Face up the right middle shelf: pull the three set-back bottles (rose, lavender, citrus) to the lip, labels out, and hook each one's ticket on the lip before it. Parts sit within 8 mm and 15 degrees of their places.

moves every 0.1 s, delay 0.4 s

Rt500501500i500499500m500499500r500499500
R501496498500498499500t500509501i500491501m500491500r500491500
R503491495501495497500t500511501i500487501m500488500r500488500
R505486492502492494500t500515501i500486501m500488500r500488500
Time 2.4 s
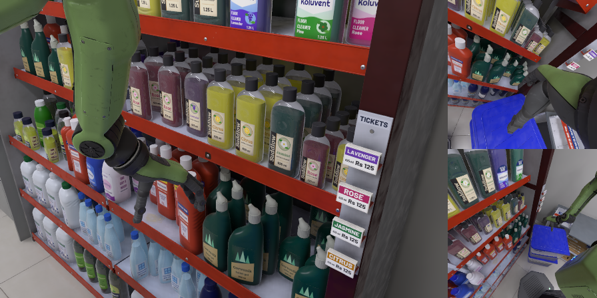C527 R472610399500600500587500548096t515488623i521606624m504606625r487607622e464497356

R506484491502490492500t500513500i500488500m500488500r500488500
R506485492503489490500t500505500i500498500m500499500r500494500
R507486495504489488500t500515500i500492500m500495500r500494500
R507488498503489487500t500502500i500500499m500499500
R506490500503490485500t500512500i500493500m500495500
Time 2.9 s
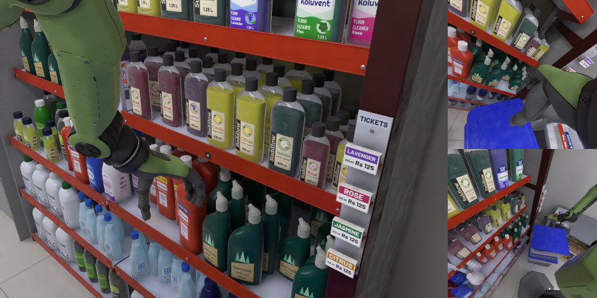C527 R474606397506600502583494556076t515502624i521591626m504594625r488594622e460498343

R506491502502491484500t500496500i500501500m500496500
R506492503502492484500m500497500
R506493505501493483500
R506494507500494482500
R505494510500495482500
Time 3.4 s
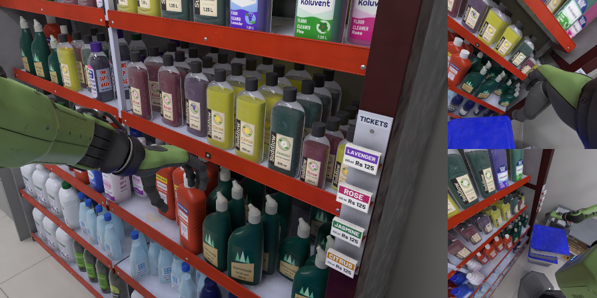C527 R478599396529595512566471569057t515514625i521584625m504588625r488586622e443520311

R505494511499496482500
R505494512498498481500
R505493514497499482500
R504493515496499482500
R503493516494500483500
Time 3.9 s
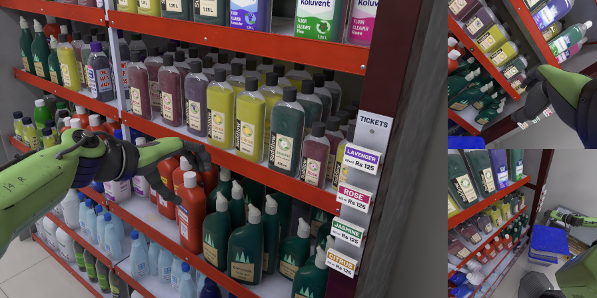C527 R482594400556581518545452575061t515509625i521585625m504585625r488586622e424555302

R503492516494501483500
R503491518494501483500
R502492516494502485500
R502493514494502488500
R501496509496501492500
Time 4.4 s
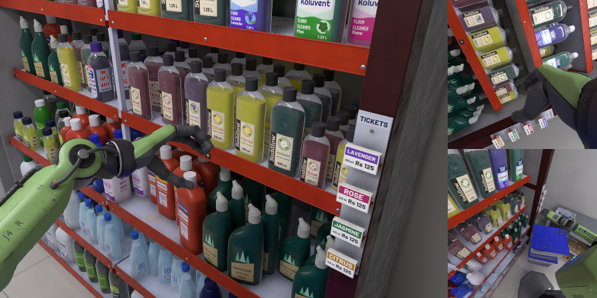C527 R485590406577562515528446579061t515509625i521585625m504585625r488586622e407590317

hold
hold
hold
hold
R500499501 B501500502
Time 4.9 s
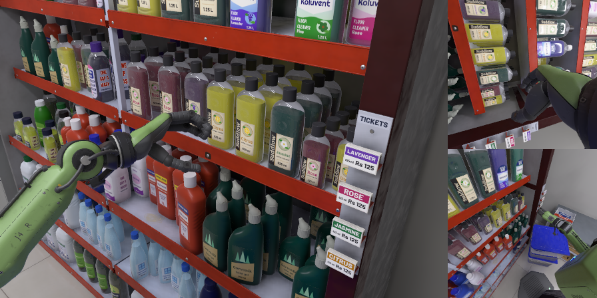C527 R487585414591541507517448584061t515509625i521585625m504585625r488586622e396608339

B507500513
B518500530
B527501546
R505503504 B530501552
B527501546
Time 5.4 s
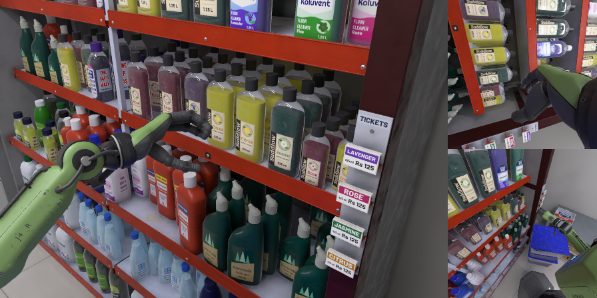C527 R487585414591541508516448584061t515509625i521585625m504585625r488586622e397608339

B518501530
B507500513
B500500507
B499500515
R500500500500500500500 B500500529
